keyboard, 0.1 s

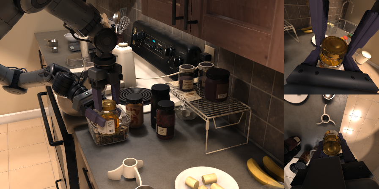R -116 433 911, 0 100 0, -74 0 -67, 57. L -110 481 907, 78 34 -53, -56 0 -83, 69. Base. Camera 688, 0 41 91, 100 1 0

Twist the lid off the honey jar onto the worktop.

R> r1 q10 x10 L> x10
